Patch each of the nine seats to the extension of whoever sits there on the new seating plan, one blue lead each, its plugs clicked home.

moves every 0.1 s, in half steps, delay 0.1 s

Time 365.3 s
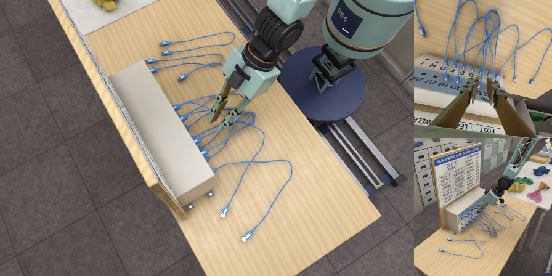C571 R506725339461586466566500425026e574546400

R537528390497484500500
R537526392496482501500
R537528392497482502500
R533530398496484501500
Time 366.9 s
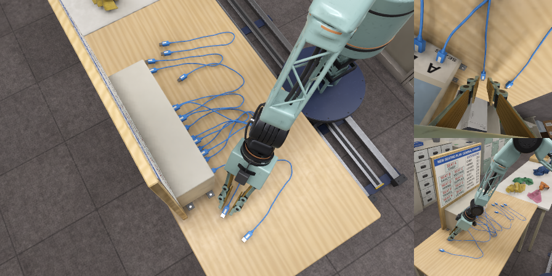C571 R511759284472584454585500447026e567583366

R500500500
hold
hold
R500514500500496500500
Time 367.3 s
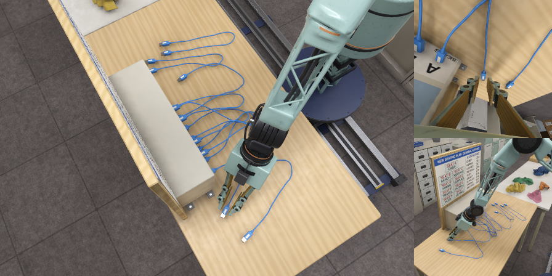C571 R511759284471584454585500447026e567583366

R500528500500492500500
R498532501
R501522502
R501512502
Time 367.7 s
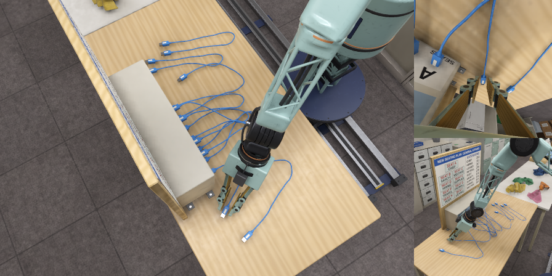C571 R511764285473584453587500450026e565587365

R500510500
R500504500
hold
R500500500500498500474
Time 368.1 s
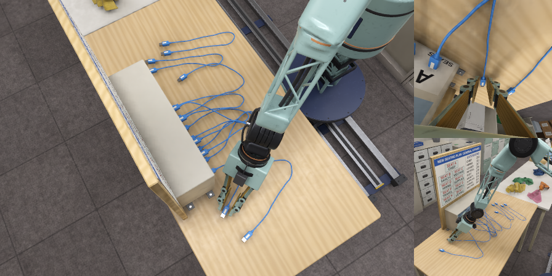C571 R511765285473584453587500450026e564588364

R500500500
R500500500500500500500
hold
hold
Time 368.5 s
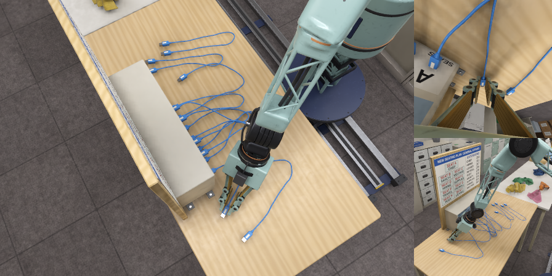C571 R511765285473584453587500451015e564588364

hold
R507480512500502500500
R512460523500506500500
R518440534500514500500
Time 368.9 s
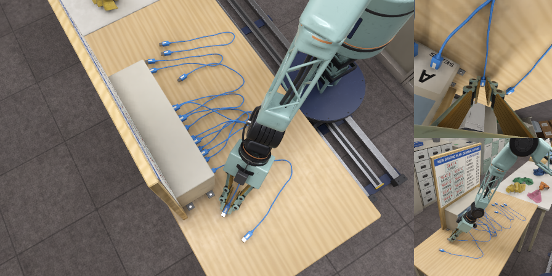C571 R512761287472583452586500449015e566584366

R518438537502522499500
R517436542503526500500
R508440547503528500500
R496448551504530499500
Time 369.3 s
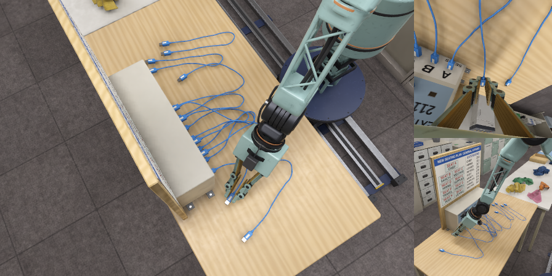C571 R515748295465583457576499435015e574570371

R485452556504532499500
R479452566503534500500
R475452569503534500500
R473454570503530500500
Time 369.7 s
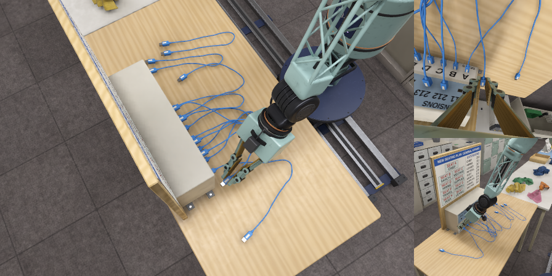C571 R511738308457583466560498420015e578561378

R474464562503522500500
R476478548
R479494526503504500500
R481504504503502500500
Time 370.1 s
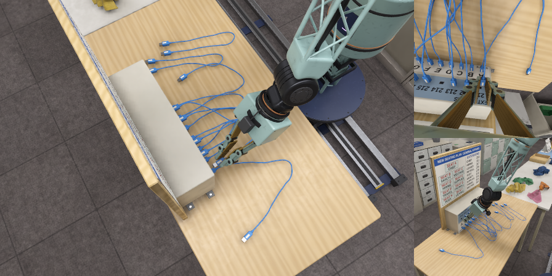C571 R507732318454584471552499415015e578556384

R484510495
R490508493
hold
R499498498
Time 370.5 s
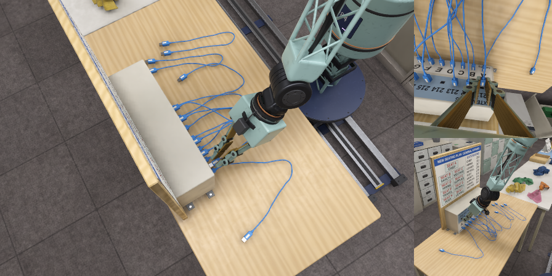C571 R504733317453584472551500414015e577557383

hold
hold
hold
R497500500
R493500498
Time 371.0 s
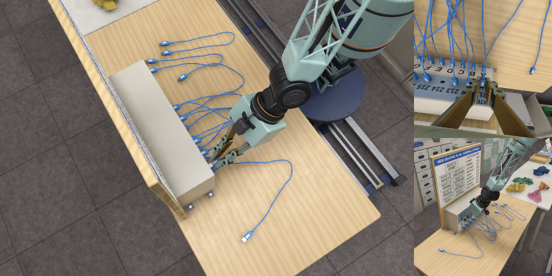C571 R504733317453584472551500414015e577557383

R490500493
R487500492
R486498491
R482500489
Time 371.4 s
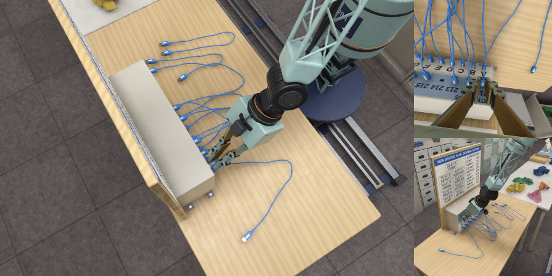C571 R502733316454584472551500414015e576558382

R478500487
R478500487
R480500487
hold
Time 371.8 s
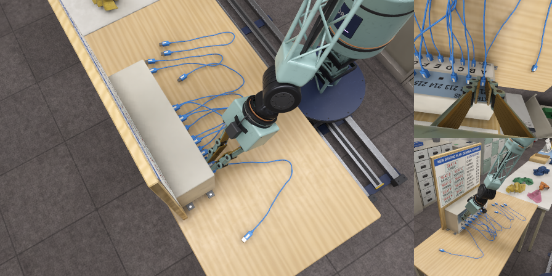C571 R500733314455585473552500414015e575559383

hold
R494498495
R499500498498500504511
R500500500
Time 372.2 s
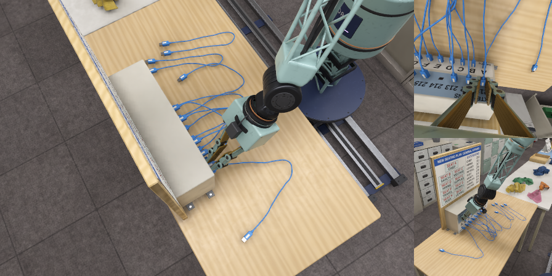C571 R500733314454584472552500414015e575559382

hold
hold
R503496500
R508480501
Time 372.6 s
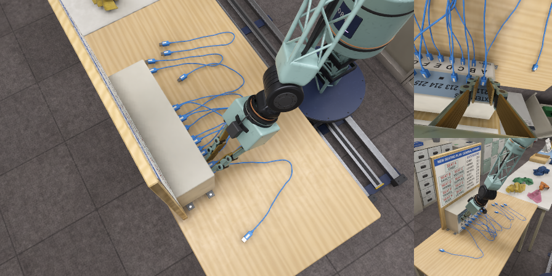C571 R500733315453584472551500414026e575559382

R516464501
R523466488
R530484470502498499500
R540516447502494499500
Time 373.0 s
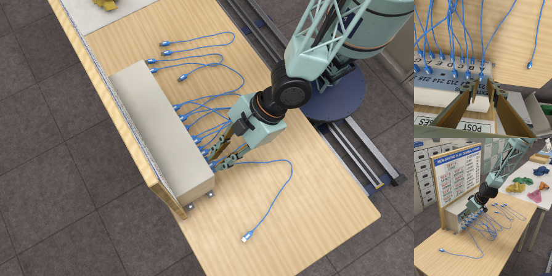C571 R505727312454584472552500415026e580554383

R547538429502490499500
R549550418502488499500
R549550413500488497500
R551548414500488497500
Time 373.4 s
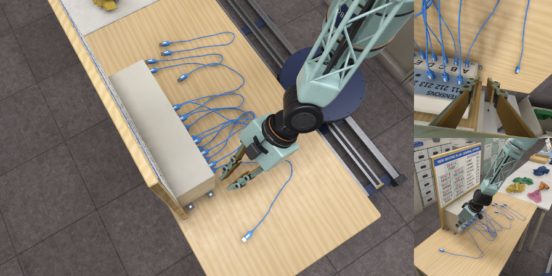C571 R515737296457585470558501419026e584563372

R548548414500486497500
R548548414499486498500
R548546414499486498500
R543544420499488498500
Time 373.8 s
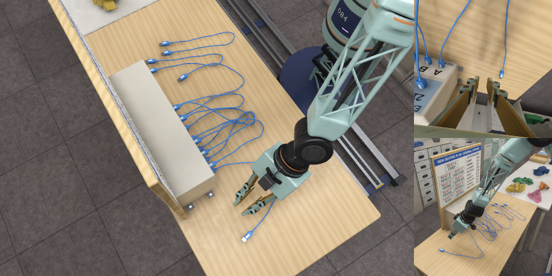C571 R525748279461586468565501424026e587574360

R536538428499490498500
R522534443
R509530456498494497500
R498526471
